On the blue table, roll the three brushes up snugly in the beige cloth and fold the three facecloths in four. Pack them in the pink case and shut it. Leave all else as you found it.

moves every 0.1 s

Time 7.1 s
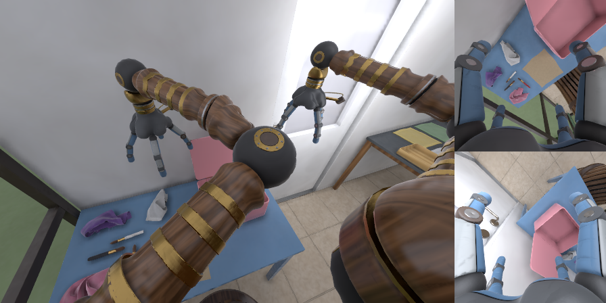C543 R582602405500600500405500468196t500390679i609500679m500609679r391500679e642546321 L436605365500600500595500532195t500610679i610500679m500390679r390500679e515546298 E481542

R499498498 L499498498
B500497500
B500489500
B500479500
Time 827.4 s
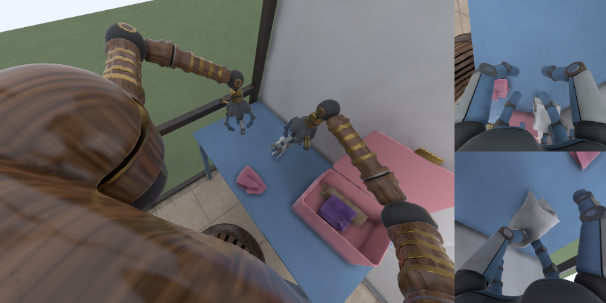C558 R584678382481596522440471575008t500488679i616500677m498515679r384500677e627620266 L519679404514598485484517597070t500545679i544500679m500456679r456500679e423558382 E535558

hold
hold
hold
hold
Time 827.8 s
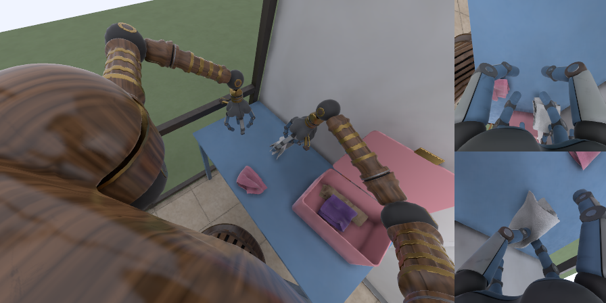C558 R584678382481596522440471575008t500488679i616500677m498515679r384500677e627620266 L519679404514598485484517597070t500545679i544500679m500456679r456500679e423558382 E535558

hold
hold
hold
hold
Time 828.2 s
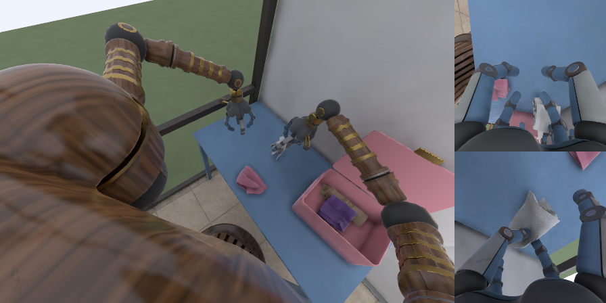C558 R584678382481596522440471575008t500488679i616500677m498515679r384500677e627620266 L519679404514598485484517597070t500545679i544500679m500456679r456500679e423558382 E535558

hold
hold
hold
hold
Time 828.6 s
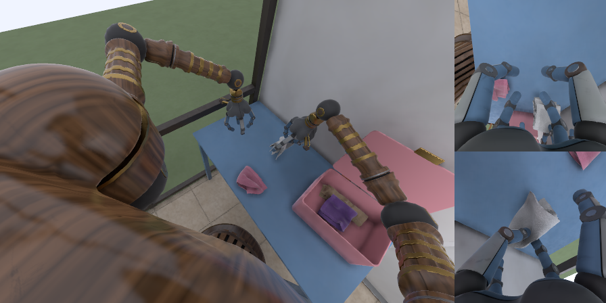C558 R584678382481596522440471575008t500488679i616500677m498515679r384500677e627620266 L519679404514598485484517597070t500545679i544500679m500456679r456500679e423558382 E535558

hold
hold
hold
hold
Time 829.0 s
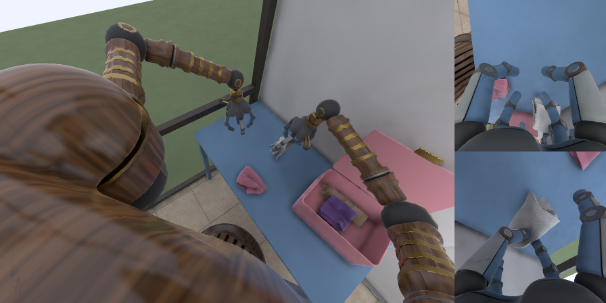C558 R584678382481596522440471575008t500488679i616500677m498515679r384500677e627620266 L519679404514598485484517597070t500545679i544500679m500456679r456500679e423558382 E535558

R503497500500495497500
R506496502500490494500
R507495502500488494500
R506495502500487494500
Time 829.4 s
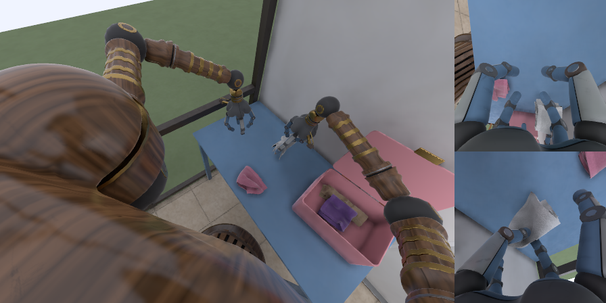C558 R587677383485597520428476565007t500488679i616500677m497515679r384500677e628617269 L519679404514598485484517597070t500545679i544500679m500456679r456500679e423558382 E535558

R507496502500487494500
R507496502500488493500
R507495502500488493500
R507495502500487494500
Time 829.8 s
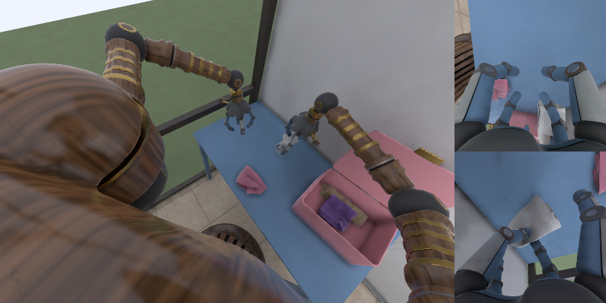C558 R590676385492598517414484549007t500488679i616500677m496514679r384500677e628611272 L519679404514598485484517597070t500545679i544500679m500456679r456500679e423558382 E535558

R507496502500487494500
R506496502501488494500
R507495503501488494500
R507496502500488494500
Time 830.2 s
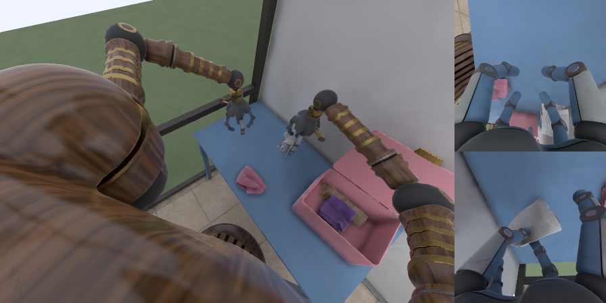C558 R593675386497599516405492532007t500488679i616500677m495514679r384500677e629607275 L519679404514598485484517597070t500545679i544500679m500456679r456500679e423558382 E535558

R507496502500488493500
R506495502500487493500
R506496502500487494500
R507496502500488494500
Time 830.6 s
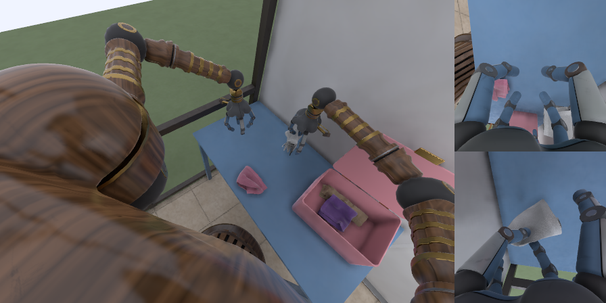C558 R596674388503599516401501515006t500488679i616500677m494513678r384500677e629602277 L519679404514598485484517597070t500545679i544500679m500456679r456500679e423558382 E535558

R507497501500488493500
R506499501499488493500
R507499502499488493500
R507500502499488493500
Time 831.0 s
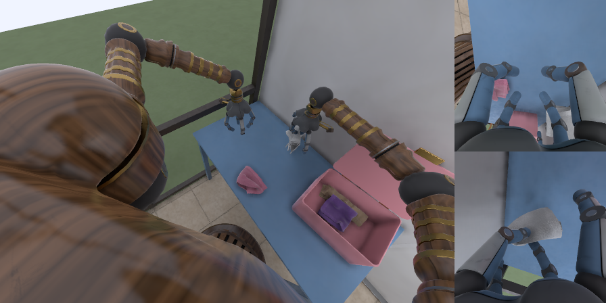C558 R599674389510598516401511496006t500488679i616500677m493513678r384500677e629599280 L519679404514598485484517597070t500545679i544500679m500456679r456500679e423558382 E535558

R507500501499488493500
R507499501499488492500
R507499502499488492500
R506500502499489493500
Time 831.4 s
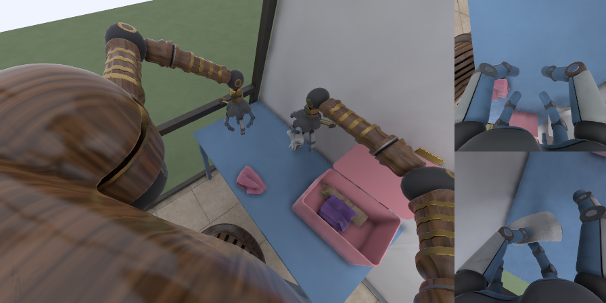C558 R603675391519597517406523475005t500488679i616500677m492512678r384500677e629595282 L519679404514598485484517597070t500545679i544500679m500456679r456500679e423558382 E535558

R507500501499489493500
R507499501499488493500
R507499501499488493500
R507500501499488493500
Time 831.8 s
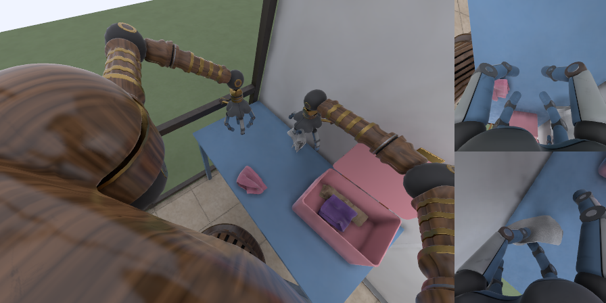C559 R606676392526595519415532458005t500488679i616500677m491512677r384500677e629593283 L519679404514598485484517597070t500545679i544500679m500456679r456500679e423558382 E535558

R507500501499488493500
R507499501499489493500
R504499500499493496500
Rm510482490
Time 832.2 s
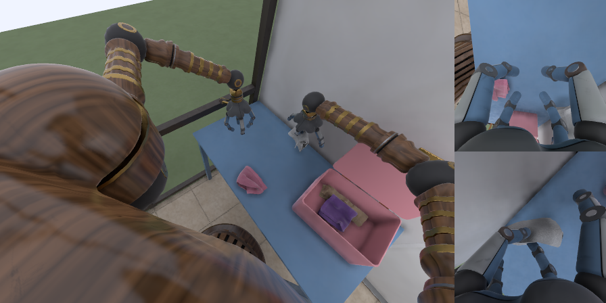C559 R609676393531593521424537447004t500488679i616500677m490512677r384500677e629591284 L519679404514598485484517597070t500545679i544500679m500456679r456500679e423558382 E535558

hold
hold
hold
hold
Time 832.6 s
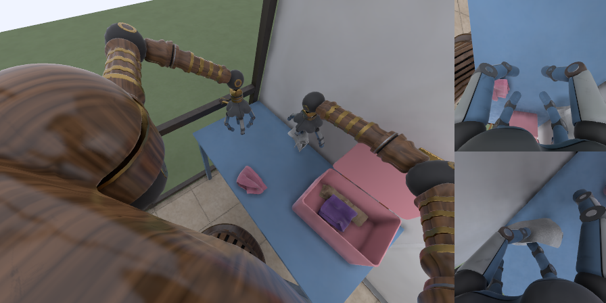C559 R608676393531593521424537447004t500488680i616500677m490511677r384500677e629591284 L519679404514598485484517597070t500545679i544500679m500456679r456500679e423558382 E535558

hold
hold
hold
hold
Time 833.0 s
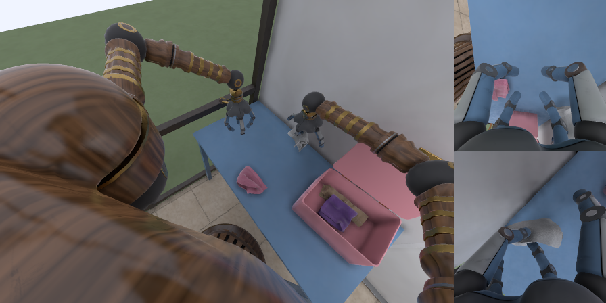C559 R608676393531593521424537447004t500488680i616500677m490511677r384500677e629591284 L519679404514598485484517597070t500545679i544500679m500456679r456500679e423558382 E535558

hold
hold
hold
hold
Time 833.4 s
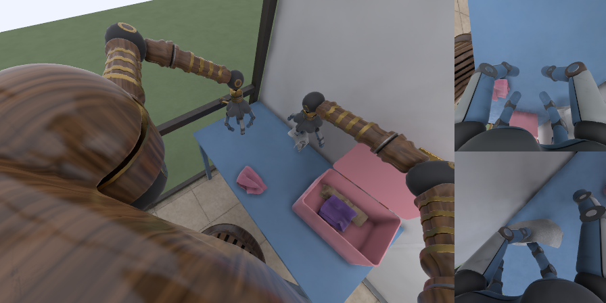C559 R608676393531593521424537447004t500488680i616500677m490511677r384500677e629591284 L519679404514598485484517597070t500545679i544500679m500456679r456500679e423558382 E535558

hold
hold
hold
R500501498500496499500
R499505498500492499500
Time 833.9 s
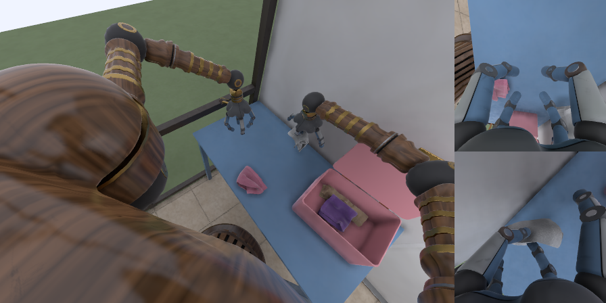C559 R608677393531593521424537447004t500488680i616500677m490511677r384500677e629591283 L519679404514598485484517597070t500545679i544500679m500456679r456500679e423558382 E535558

R499506498501491500500
R499506498501492500500
R498506498500492500500
R498506498500491500500
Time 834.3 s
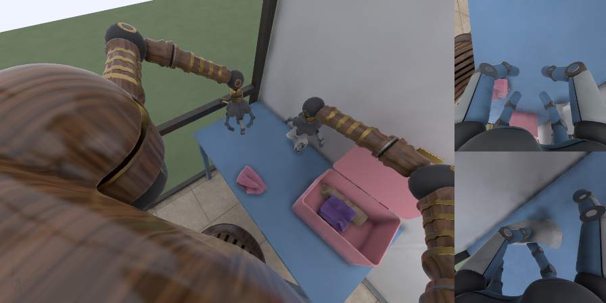C558 R608681393528593526433538436004t500488679i616500677m490511677r384500677e631592281 L519679404514598485484517597070t500545679i544500679m500456679r456500679e422558382 E535558

R499506498500491501500 L500498499
R499506498500491501500
R498505498501492500500
R496505496501494500500
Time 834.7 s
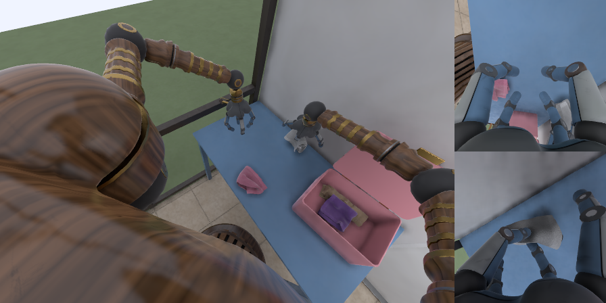C559 R607684393524593529441537429004t500488679i616500677m489511677r384500677e632593279 L519679404514598485484517597070t500545679i544500679m500456679r456500679e423558382 E535558

R493505493
R490504491501500499500
R489503490
R489503490
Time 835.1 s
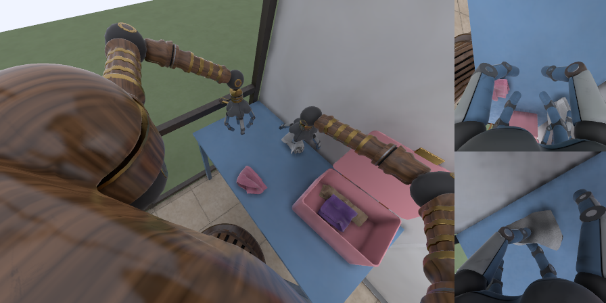C558 R603687390524592531444539427003t500488679i616500677m489511677r384500677e633595278 L519679404514598485484517597070t500545679i544500679m500456679r456500679e422558382 E535558

R490504489501501499500
R489504489
R489504490
R489504490501500499500
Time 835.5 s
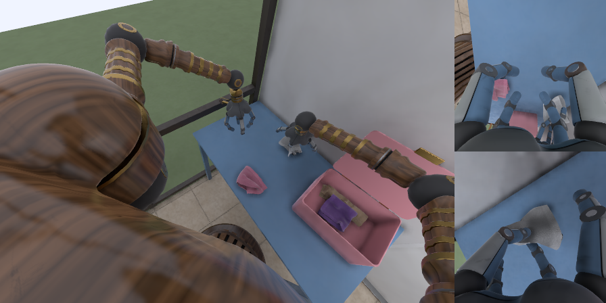C558 R598689386525592531443540428003t500488679i616500677m489511677r384500677e633597277 L519679404514598485484517597070t500545679i544500679m500456679r456500679e423558382 E535558

R489504490501501499500
R489503490
R489503490501501500500
R489504489501501499500
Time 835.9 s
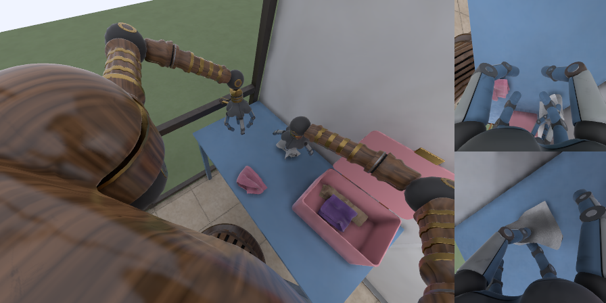C558 R593692382526591532442542430003t500488679i616500677m489511677r384500677e632600276 L519679404514598485484517597070t500545679i544500679m500456679r456500679e423558382 E535558

R489504490501501499500
R489504491501502500500
R489503491500503500500
R488503490500503499500
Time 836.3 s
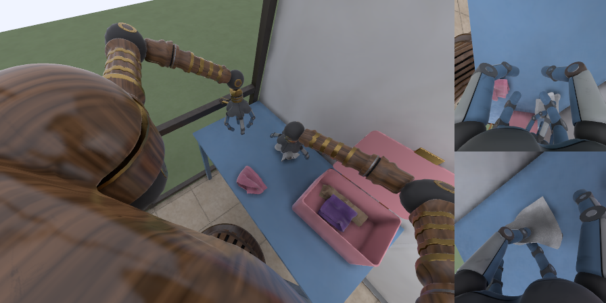C558 R588694379528590532441543432004t500488679i616500677m489511677r384500677e631603276 L519679404514598485484517597070t500545679i544500679m500456679r456500679e423558382 E535558

R488503490501502499500
R488504491501502499500
R488503491500502500500e493505505
R489503491500502500500e493504505
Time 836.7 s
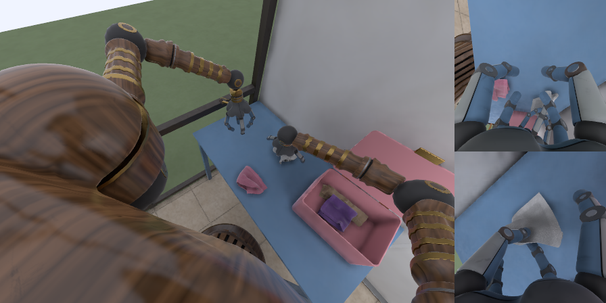C558 R583696375530590532439544434004t500488680i616500677m489511677r384500677e629605277 L519679404514598485484517597070t500545679i544500679m500456679r456500679e423558382 E535558

R489503491500503499500
R488504490501503499500
R488504490501502500500
R489503490500502500500
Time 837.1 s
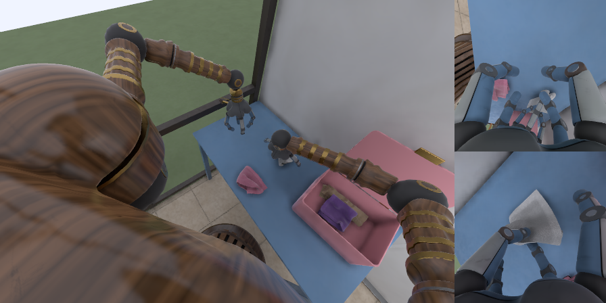C558 R579698372532589532437545437004t500488680i616500677m490511677r384500677e627607277 L519679404514598485484517597070t500545679i544500679m500456679r456500679e423558382 E535558

R489503491500503499500
R489503492
R493501494501501500500
hold
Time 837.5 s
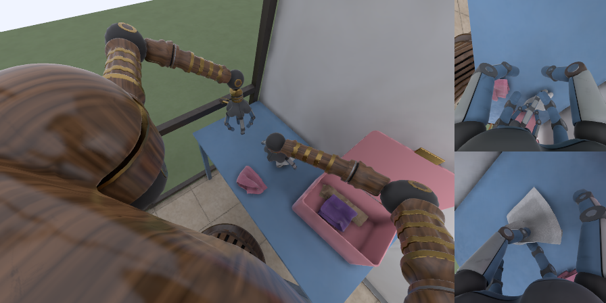C558 R574700369533589531435546439004t500488680i616500677m490511677r384500677e624610278 L519679404514598485484517597070t500545679i544500679m500456679r456500679e423558382 E535558

hold
hold
hold
hold
R496502496500499500500
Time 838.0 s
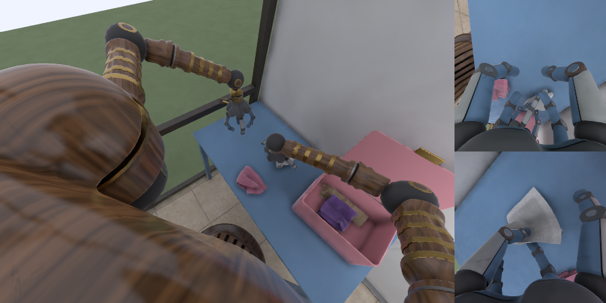C558 R574700369533589531435546440004t500488680i616500677m490511677r384500677e624610278 L519679404514598485484517597070t500545679i544500679m500456679r456500679e423558382 E535558

R492505493500497500500
R491505492500497500500
R492505493500497500500
R492505493500497500500
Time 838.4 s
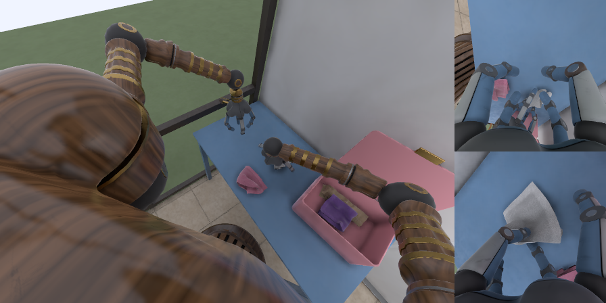C558 R570704366532589532438545436004t500488680i616500677m490511677r384500677e624611277 L519679404514598485484517597070t500545679i544500679m500456679r456500679e423558382 E535558

R492505492500497500500
R492506492500497500500
R492506492500496500500
R493505493500497500500
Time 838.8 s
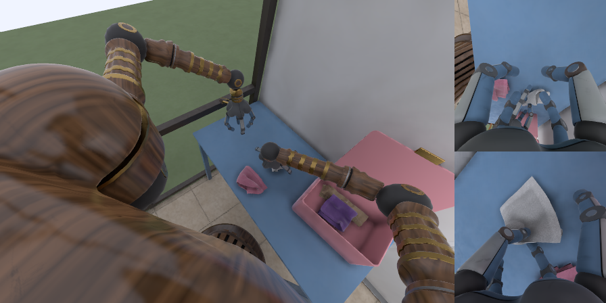C558 R566707364530589534441545433004t500488680i616500677m489511677r384500677e623613277 L519679404514598485484517597070t500545679i544500679m500456679r456500679e423558382 E535558

R494505495500498500500
R495505496499499501500
R496505496499499501500
R496505496499498501500
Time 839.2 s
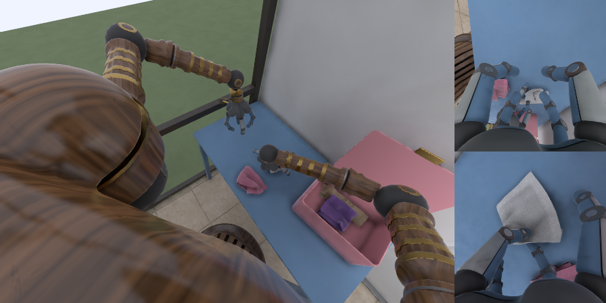C558 R564710362528590533442544432004t500488680i616500677m489511677r384500677e622615276 L519679404514598485484517597070t500545679i544500679m500456679r456500679e423558382 E535558

R496505495
R497505495499499501500
R497505496
R498502497500499500500
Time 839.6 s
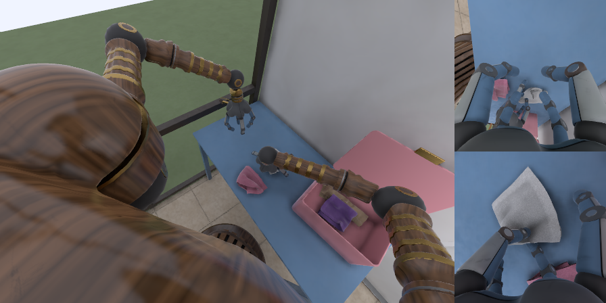C558 R562713361527591533442542430004t500488680i616500677m489511677r384500677e621616276 L519679404514598485484517597070t500545679i544500679m500456679r456500679e423558382 E535558

hold
hold
hold
R499499498499500502500t500512492i503500499m511486491r498500499
R499499497497500503500t500498496i513500494m511501497r486500493
